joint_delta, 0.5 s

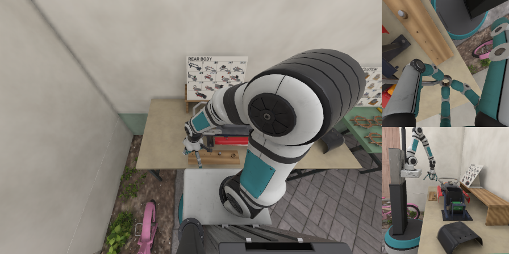R joints -34 8 145 2 26 -61, 312 177 188, -1 2 -100, -5 100 2, 21, tips 0 -18 132, 111 -36 130, 12 15 132, -10 15 132, -57 -19 147. Torso joints 713. Base. Head 0 57. Camera 10 188 906, 54 0 -84, 0 -100 0

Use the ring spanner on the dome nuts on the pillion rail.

R488525463493508600485t500518484i501500500m489485486r509487488l500500500 B500500500
